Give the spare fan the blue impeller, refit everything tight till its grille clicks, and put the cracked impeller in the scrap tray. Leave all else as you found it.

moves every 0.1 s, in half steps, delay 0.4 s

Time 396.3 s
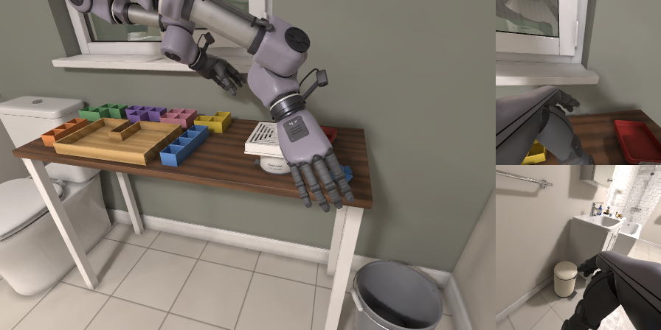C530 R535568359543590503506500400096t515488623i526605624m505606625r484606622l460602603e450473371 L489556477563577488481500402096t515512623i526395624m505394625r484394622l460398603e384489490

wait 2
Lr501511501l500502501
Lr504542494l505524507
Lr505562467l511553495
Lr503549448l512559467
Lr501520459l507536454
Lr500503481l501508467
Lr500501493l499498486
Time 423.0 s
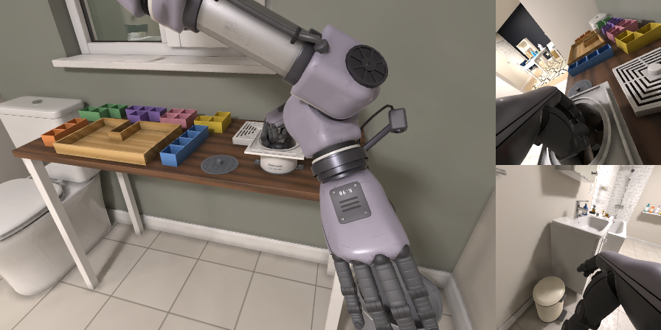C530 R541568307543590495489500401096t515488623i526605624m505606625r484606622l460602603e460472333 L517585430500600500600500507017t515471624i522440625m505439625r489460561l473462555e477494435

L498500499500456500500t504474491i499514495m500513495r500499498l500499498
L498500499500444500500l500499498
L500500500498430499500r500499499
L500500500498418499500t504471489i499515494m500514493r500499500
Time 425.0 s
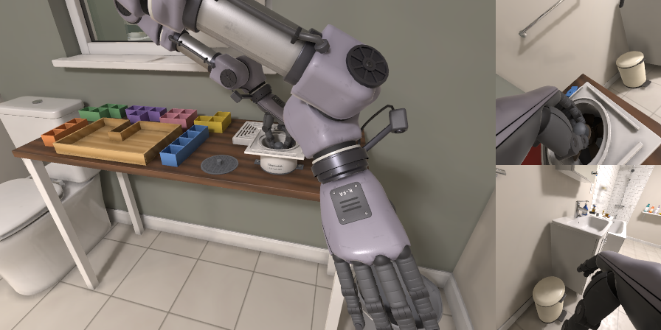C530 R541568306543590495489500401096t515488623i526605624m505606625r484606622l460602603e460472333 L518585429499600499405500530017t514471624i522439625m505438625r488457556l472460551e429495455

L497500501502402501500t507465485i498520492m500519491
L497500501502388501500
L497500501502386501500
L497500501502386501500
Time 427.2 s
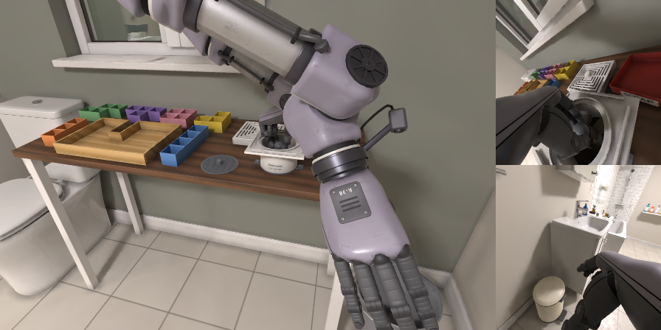C530 R541568307543590495489500401096t515488623i526605624m505606625r484606622l460602603e460472333 L518585430500600500561500420020t517473624i522438626m505438625r488457556l472460551e465496424

L500502500500588500500t499505499i501492499m500492499r500502505l500501504
L498502499500610500500t499502500m500494500r500501505l500501504
L498500499500620500500i500498500m500498500r500501505l500501505
L500500500501620498500r500501505l500501504
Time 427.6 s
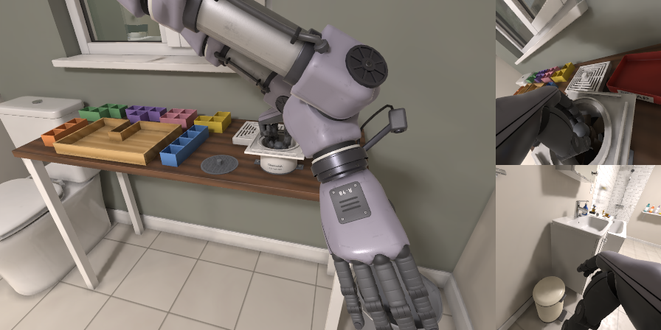C530 R541568307543590495489500401096t515488623i526605624m505606625r484606622l460602603e460472333 L518585430500600500551500414023t516474624i522436626m505436625r488457556l472460551e461497424

L498500499501620498500r500501504l500501504
L498500499499622497500r500501503
L498498499498620499500
L497498501498614499500
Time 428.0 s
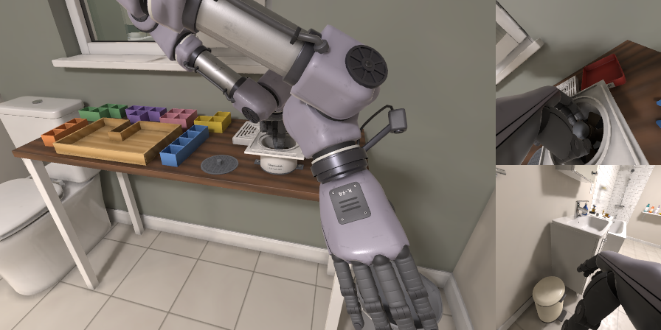C530 R541568307543590495489500401096t515488623i526605624m505606625r484606622l460602603e460472333 L518585429499600500476500403032t515477624i523429625m505430625r489459562l473461556e442499429

L499498502499600497500
L500500500499588497500
L500498500498580499500
L499498502498574499500
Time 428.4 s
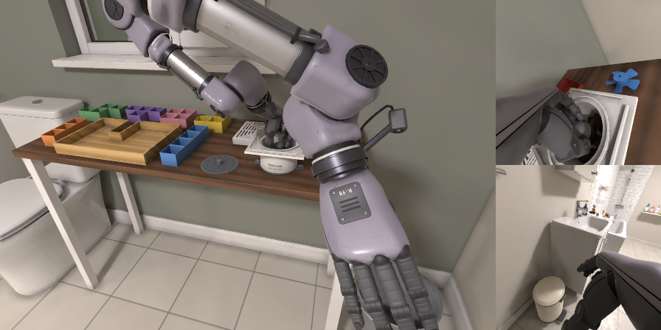C530 R541568307543590495489500401096t515488623i526605624m505606625r484606622l460602603e460472333 L518585429499600501410499456032t515477624i523430625m505430625r489460566l473462559e428496443

L500500504498568499500
L501500503500570500500
L500500500499576502500
L501498498499580502500
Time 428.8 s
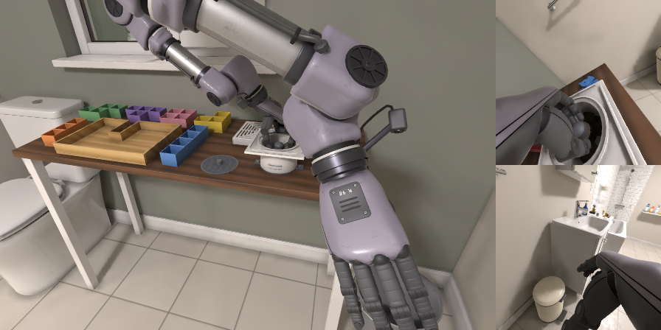C530 R541568307543590495489500401096t515488623i526605624m505606625r484606622l460602603e460472333 L517585429500600501401500516032t515477624i523430625m505430625r489460566l473462559e427495453

L500498500499584502500
L500498500499596502500
L501498503499612502500
L503498504498618504500
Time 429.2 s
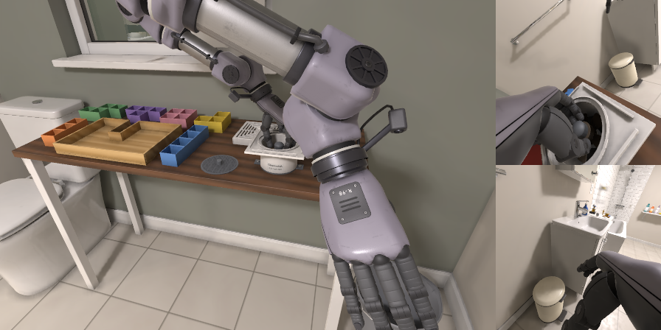C530 R541568307543590495489500401096t515488623i526605624m505606625r484606622l460602603e460472333 L517585429500600501418500558032t515477624i523430625m505430625r489460566l473462559e432494460

L501498503498620504500
L502498501498620504500
L502498501501620503500
L502498501503620504500
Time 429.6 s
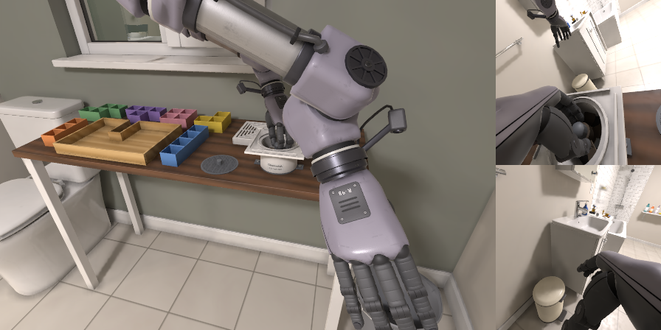C530 R541568307543590495489500401096t515488623i526605624m505606625r484606622l460602603e460472333 L517585429502600501483499599032t515477624i523430625m505430625r489460566l473462559e452493467

L499500502503622504500
L500500500503622504500
L500498500505608503500m500499501
L498496499505562503500
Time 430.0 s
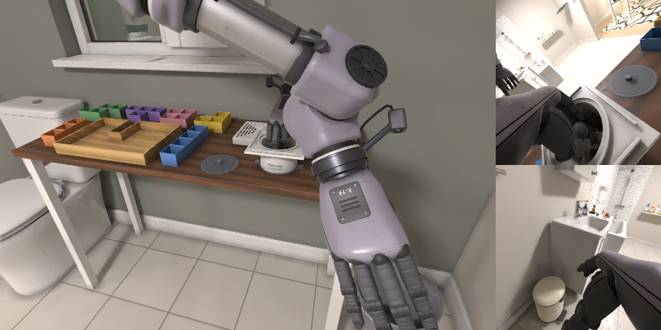C530 R541568307543590495489500401096t515488623i526605624m505606625r484606622l460602603e460472333 L518585430502600499564499577031t515477624i523430625m505431625r489460566l473462559e470494452

hold
L498500504
hold
Lm500498500
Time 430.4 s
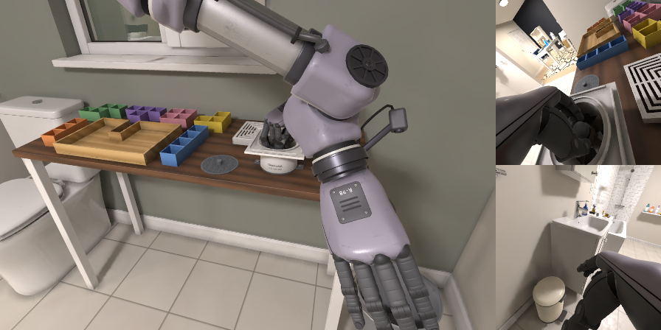C530 R541568306543590495489500401096t515488623i526605624m505606625r484606622l460602603e460472333 L518585429501600498600499509031t515477624i523430625m505431625r489460566l473462559e476494436

Lt500498500i500503500m500502500
L500500500500498500500t500495500i499505500m500505500
L500500500500496500500i499506500m500505500
L499500502500496500500t500496500i499506500m500505500
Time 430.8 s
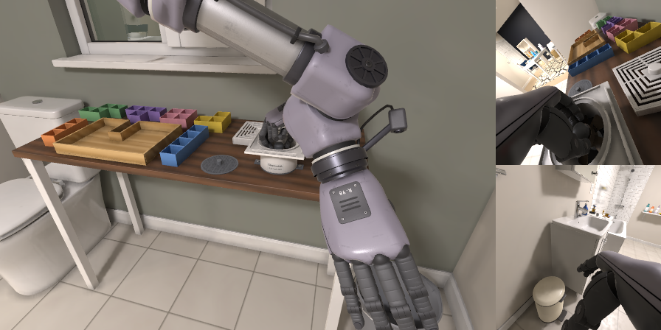C530 R541568307543590495489500401096t515488623i526605624m505606625r484606622l460602603e460472333 L518585430500600500600500506031t515477624i523430625m505431625r489460566l473462559e477494435

L499500502500496500500t500501500i499506500m500505500
L499500502500492500500i500501500m500505500
L500500500500486500500t500496499i500503499m500501499
L502500501501474498500t502481495i499509497m500506497r500500498l500500499
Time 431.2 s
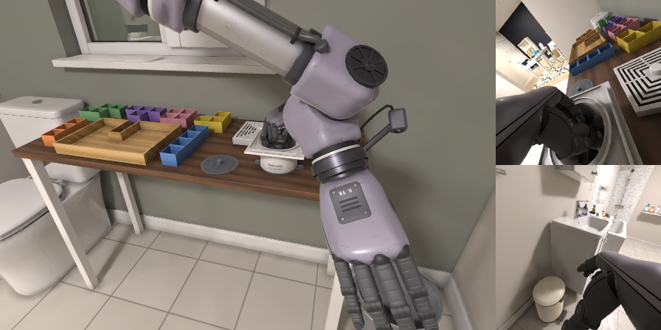C530 R541568307543590495489500401096t515488623i526605624m505606625r484606622l460602603e460472333 L518585430500600500600500508022t515473625i522436626m505436625r489460566l473462559e477494436

L502500501501454498500t503472491i499513496m500510495r500500497l500500497
L500500500500422500500t504473491i499514495m500511495r500500497
L497500501500396500500t504471489i499516494m500513494r500500497l500500498
L497500501498384499500t505468487i499518493m500514493r500500497l500500498
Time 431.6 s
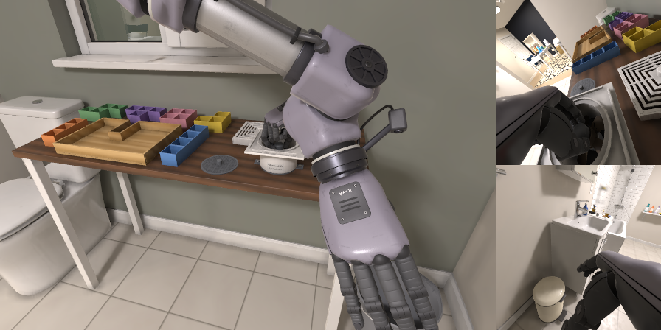C530 R541568307543590495489500401096t515488623i526605624m505606625r484606622l460602603e460472333 L517585430500600500598500519020t514473624i522438626m505438625r489460565l473462559e476494438

L497500501498382499500t506466486i498519493m500515493r500500497l500500498
L498500499498380499500r500499497l500500498
L498500499498384499500r500499497l500499498
L498500499499384497500t507467486l500499498
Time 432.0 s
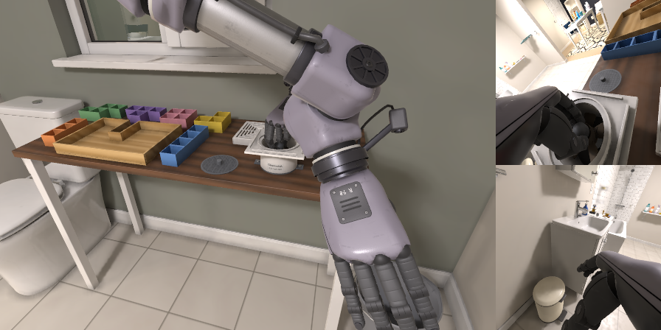C530 R541568307543590495489500401096t515488623i526605624m505606625r484606622l460602603e460472333 L517585429500600501566499575018t513471624i522438625m505439625r489460561l473462556e469494453

L497500501499384497500
L497500501499388497500i498519492r500499499l500499498
L497500501499398497500
L497500501499410497500
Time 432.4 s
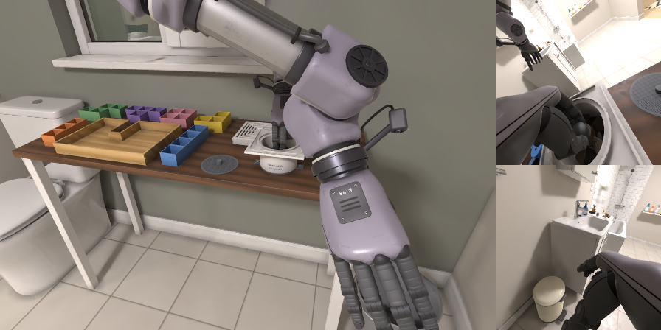C530 R541568307543590495489500401096t515488623i526605624m505606625r484606622l460602603e460472332 L518585429499600501488499599017t513471624i522438626m505439625r488459558l473461553e452493467

L497500501501422498500m500516492r500499499l500499499
L497500501503428499500
L498500499503432499500
L498500499501432498500
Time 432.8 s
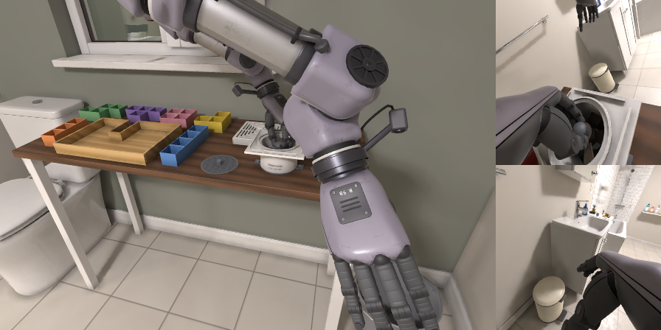C530 R541568307543590495489500401096t515488623i526605624m505606625r484606622l460602603e460472332 L518585429500600500424500565017t514470624i522438626m505439625r488458557l472460551e434493463

L498500499501430498500
L498500499501428498500
L498500499502412501500
L500500500502392501500
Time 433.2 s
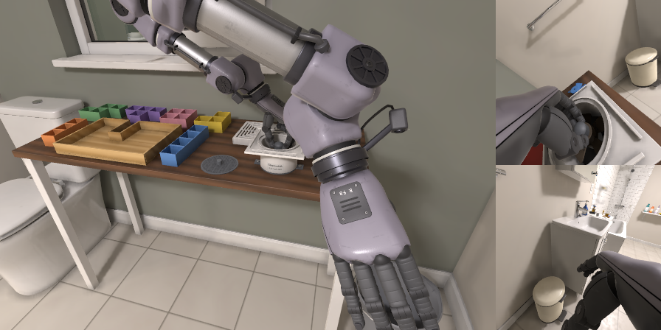C530 R541568307543590495489500401096t515488623i526605624m505606625r484606622l460602603e460472333 L518585429500600500402500520017t514470624i522438626m505439625r488457556l472460551e428495453

L500500500501382498500
L500500500501382498500
L500500500502382501500
L500500500501382503500
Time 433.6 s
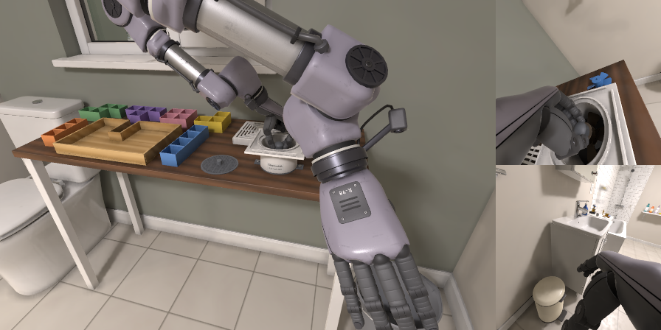C530 R541568307543590495489500401096t515488623i526605624m505606625r484606622l460602603e460472333 L518585429499600499409499458017t515470624i522438626m505439625r488457556l472460551e429497442

L500500500502384501500
L499500502502380501500
L499498502501382503500
L499498502501388503500
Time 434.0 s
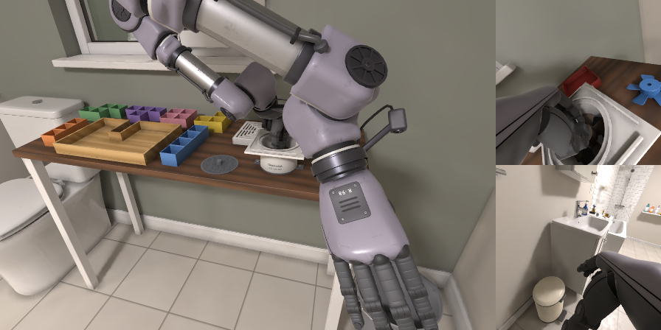C530 R541568307543590495489500401096t515488623i526605624m505606625r484606622l460602603e460472333 L518585429501600499471499404017t515471624i522438626m505439625r488457556l472460551e442499429

L500498500501428503500
L500498500499472502500
L500498500499494502500
Lt506474490i499516494m500511495
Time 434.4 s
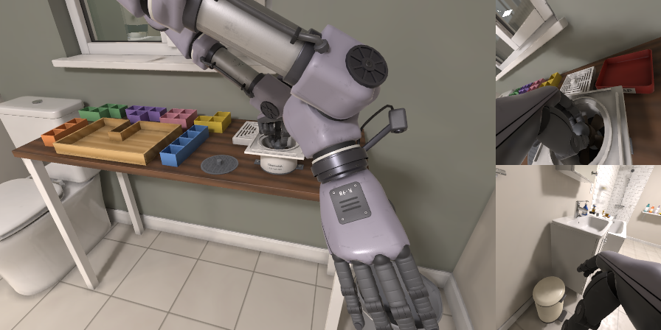C530 R541568307543590495489500401096t515488623i526605624m505606625r484606622l460602603e460472333 L518585430501600500551500414017t514471624i522438626m505439625r488457556l472460551e462497424

Lt504481494i499512496m500508497
L500500500500502500500t501493499i500504499m500503499
L500500500500504500500t499500500i500500499m500499500
L500500500500504500500t499500500i500499500
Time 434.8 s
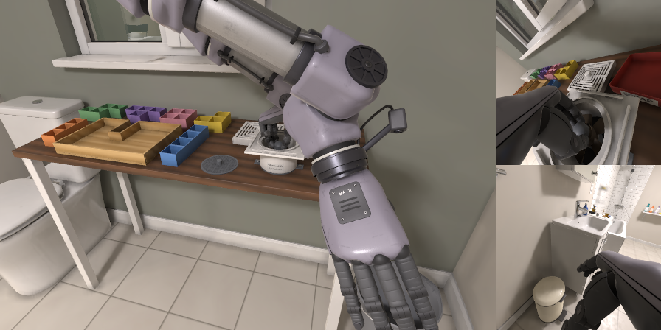C530 R541568307543590495489500401096t515488623i526605624m505606625r484606622l460602603e460472333 L518585430500600500562500421017t515471624i522438626m505439625r488457556l472460551e465496424

L500500500500506500500t499500500
L500500500500514500500t500500499i500499500m500499499
L500500500500530500500t500502499i500498499m500497499
L500500500500564500500t500505499i501493499m500493500r500501503l500501502
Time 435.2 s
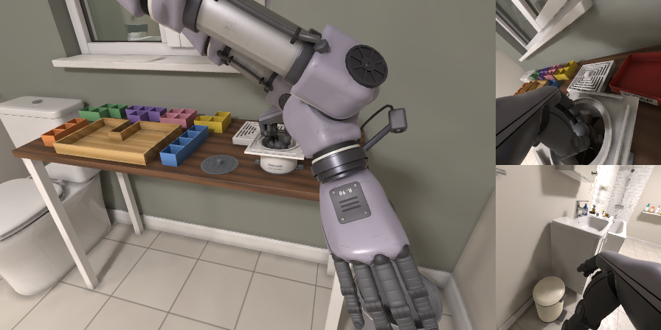C530 R541568307543590495489500401096t515488623i526605624m505606625r484606622l460602603e460472333 L518585430500600500560500420021t515473625i522436626m505438625r488457556l472460551e465496424

L500500500500598500500t500504500i501495500m500492500r500501505l501502505
L498502499500616500500t500501501m500496501r500501505l501502506
L499500497501622498500r500501505l500501505
L498500499501622498500r500501505l500501504
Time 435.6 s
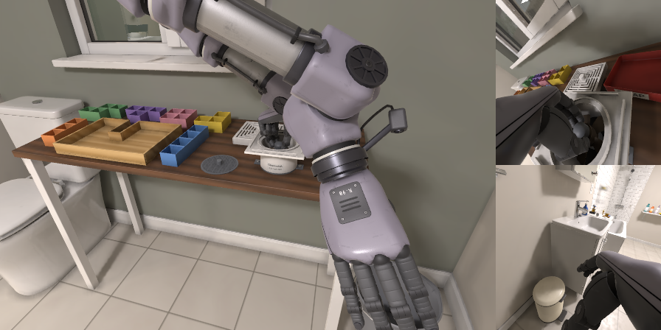C530 R542568307543590495489500401096t515488623i526605624m505606625r484606622l460602603e460472333 L518584430500600500539500408027t515475624i522433625m505434625r488458557l472460551e459497424

L498500499499620497500r500501504
L498500499498622499500
L498500499498616499500
L498498499499608497500
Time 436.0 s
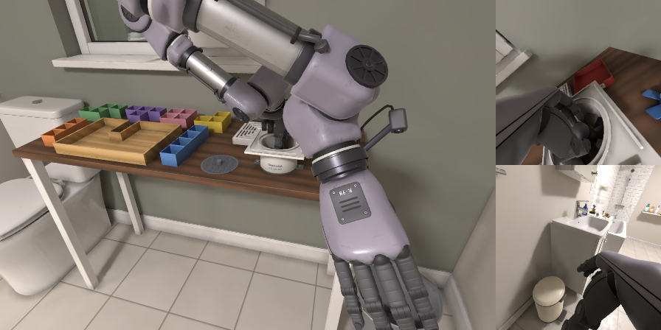C530 R541568307543590495489500401096t515488623i526605624m505606625r484606622l460602603e460472333 L518585429499600500457500410032t515477625i523430625m505430625r489459564l473462558e439498430

L499498502499594497500
L499498502498584499500
L500500500498576499500
L499500502498570499500
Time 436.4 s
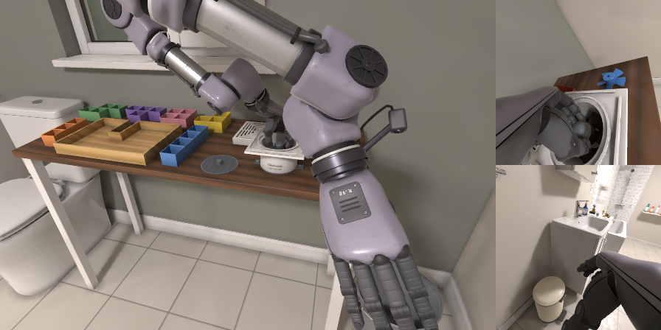C530 R541568307543590495489500401096t515488623i526605624m505606625r484606622l460602603e460472333 L518585429499600501404500471032t515476625i523430625m505430625r489460566l473463559e428496444

L499500502497568501500
L501498503499570502500
L500498500499576502500
L501498498499580502500
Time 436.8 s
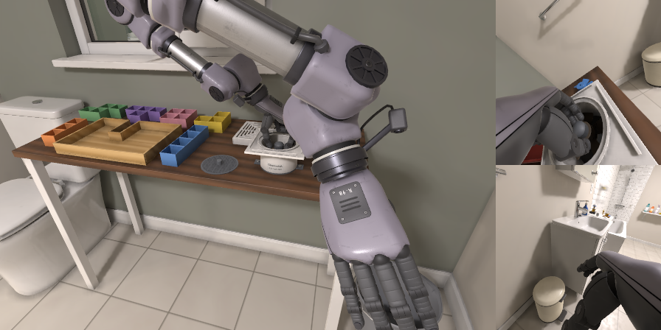C530 R541568307543590495489500401096t515488623i526605624m505606625r484606622l460602603e460472333 L517585429500600501404500528032t515476625i523430625m505430625r489460566l473463559e428495454

L501498498499590502500
L500500500499606502500
L501498503498614504500
L501498503498616504500
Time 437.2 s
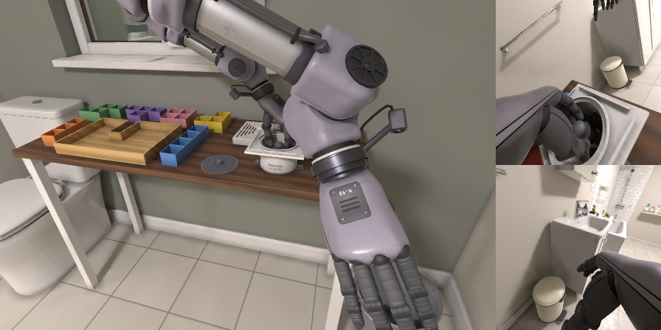C530 R541568307543590495489500401096t515488623i526605624m505606625r484606622l460602603e460472333 L517585429500600501431499572032t515476625i523430625m505430625r489460566l473463559e435493464

L502498501498618504500
L502498501498622504500
L502498501500620504500
L499498502503622504500
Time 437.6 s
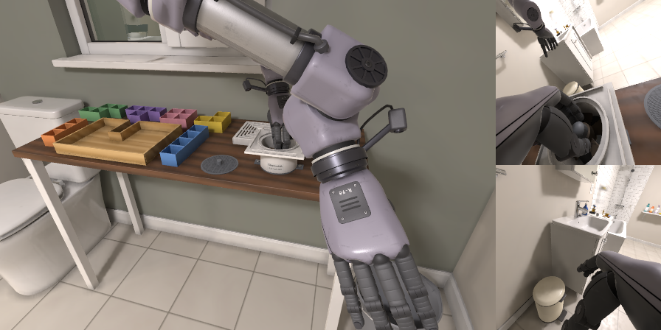C530 R541568307543590495489500401096t515488623i526605624m505606625r484606622l460602603e460472333 L517585429501600501491499600032t515476625i523430625m505430625r489460566l473463559e449493468

L500498500503620504500
L500498500504618502500
L501498498504592502500
L500498500505544503500
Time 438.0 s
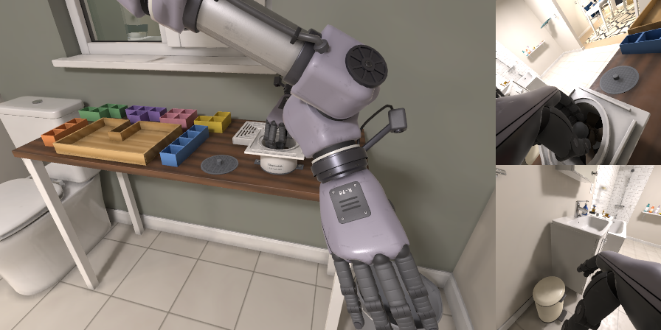C530 R541568307543590495489500401096t515488623i526605624m505606625r484606622l460602603e460472333 L518585430502600499578499563032t515476625i523430625m505430625r489460566l473463559e471494450

L498498504505512503500
hold
Lt500499500m500501500
Lt500495500i500504500m500504500
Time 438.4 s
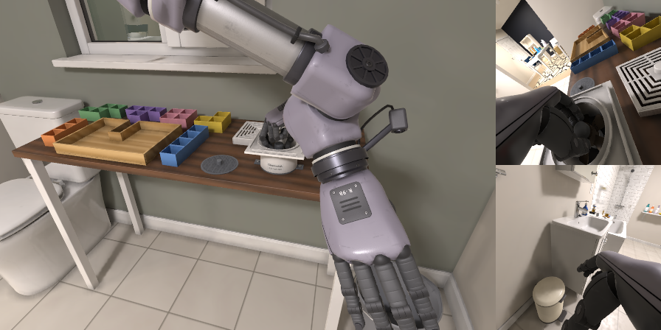C530 R541568306543590495489500401096t515488623i526605624m505606625r484606622l460602603e460472333 L518585429501600499600499506031t515476625i523430625m505431625r489460566l473463559e476494436

L500502500500498500500t500494500i500505500m500505500
L500502500500496500500t500497500i500505500m500505500
L499500502500494500500t500500499i500505500m500505500
L497500501500494500500i500505500m500505500
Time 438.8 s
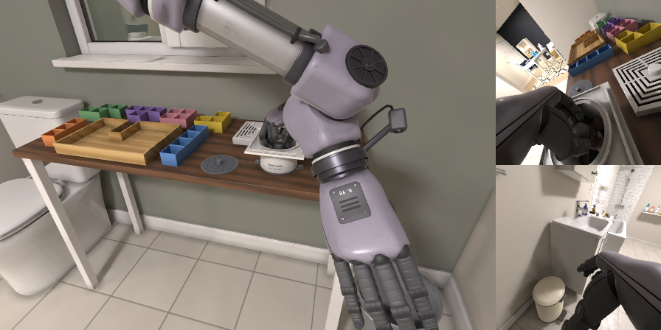C530 R541568307543590495489500401096t515488623i526605624m505606625r484606622l460602603e460472333 L518584430500600500600500506029t515475625i522431625m505432625r489460566l473463559e476494435

L497500501500492500500i499505500m500503500
L500500500500482500500i499506500m500500499
L502500501500468500500t501492499i500504499m500504498
L502500501500442500500t503478494i499509496m500510495r500500498l500499498
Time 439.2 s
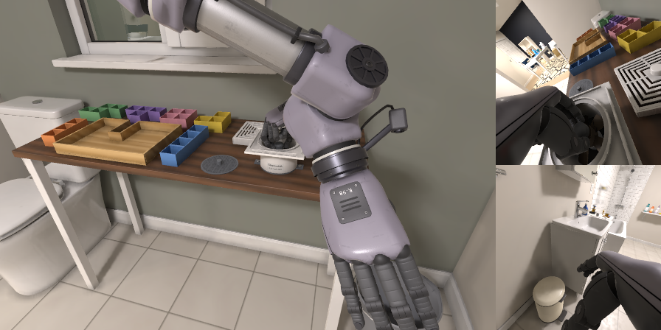C530 R541568307543590495489500401096t515488623i526605624m505606625r484606622l460602603e460472333 L518585430500600500600500509023t514474625i522436625m505437626r489460566l473463559e477494436

L500500500501410498500t504469489i499514494m500516493r500500497l500500497
L500500500499388497500t504467487i499516493m500518492r500500497
L500500500498384499500i499516493r500500497l500500498
L500500500498380499500r500500497l500500498
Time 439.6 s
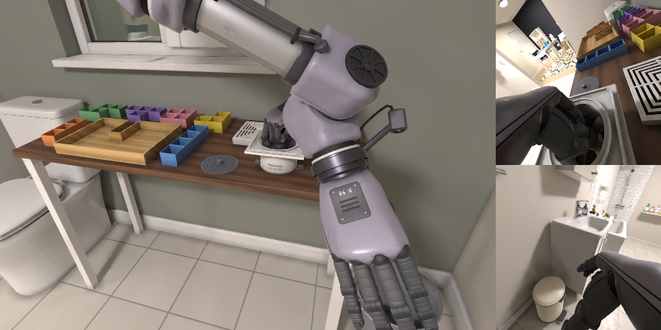C530 R541568307543590495489500401096t515488623i526605624m505606625r484606622l460602603e460472333 L517585430500600501595500533019t515473624i522440625m505439625r489460565l473462559e475494441

L501500498498380499500r500500497l500500498
L500500500499382497500r500499497l500499498
L502500501499380497500
L501500503499386497500r500499498l500499498
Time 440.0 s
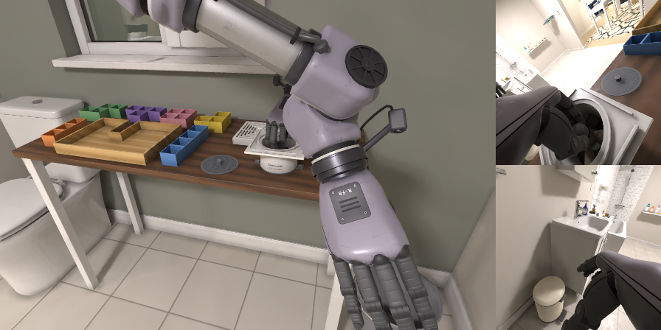C530 R541568307543590495489500401096t515488623i526605624m505606625r484606622l460602603e460472333 L517585429500600501541499591017t514471624i522440625m505439625r489460561l473462555e463494460

L501500503499396497500
L501500503499402497500m500518491r500499498l500499498
L500500504501416498500
L498500504504424497500
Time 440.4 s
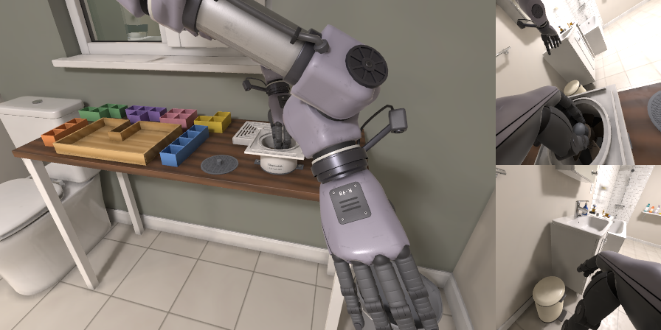C530 R541568306543590495489500401096t515488623i526605624m505606625r484606622l460602603e460472332 L517585429499600501459499591017t514471624i522440625m505439625r488459558l473461553e444493468

L498500504504428497500
L498500504501430498500
L498498504501432498500
L497498501503432499500
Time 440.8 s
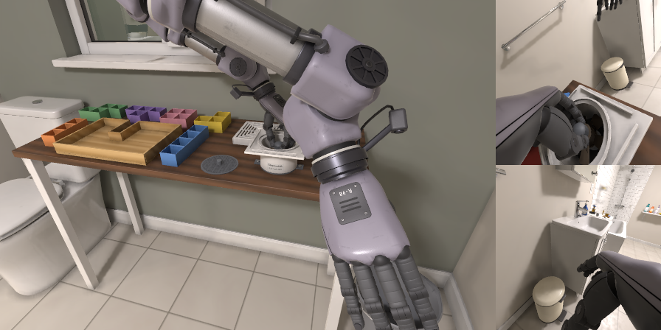C530 R541568306543590495489500401096t515488623i526605624m505606625r484606622l460602603e460472332 L518585429499600500413499549017t515471624i522440625m505439625r488458556l472460551e431494459

L497500501503422499500
L498500504502400501500
L498500504500386500500
L496500503503382499500
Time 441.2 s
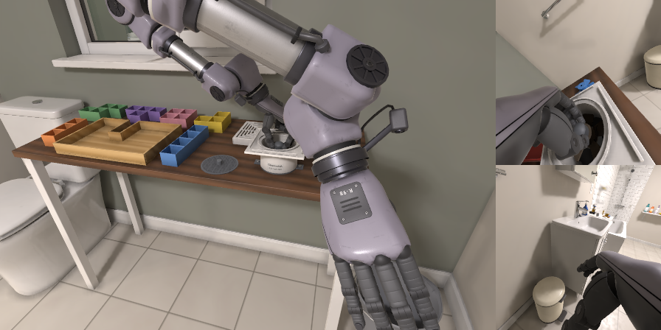C530 R541568306543590495489500401096t515488623i526605624m505606625r484606622l460602603e460472333 L518584429500600500400500502017t515471624i522440625m505438625r488458556l472460551e427495450

L496498503503382499500
L496498503502382501500
L496500503501382503500
L496498500501382503500
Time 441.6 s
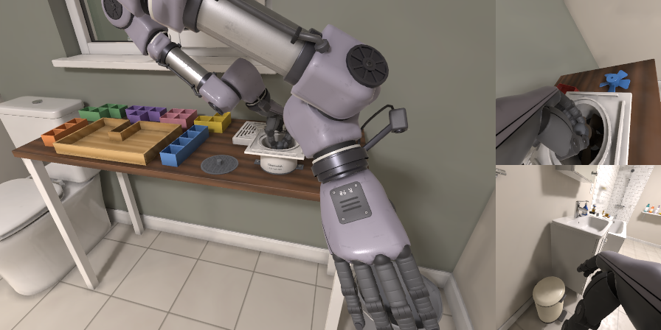C530 R541568307543590495489500401096t515488623i526605624m505606625r484606622l460602603e460472333 L519585429501600499427500432017t515471624i522440625m505439625r488458556l472460551e432498437

L496498500501384503500t502469487r500499500l500499500
L496498500501382503500
L496498498501408503500
L496498498501452503500
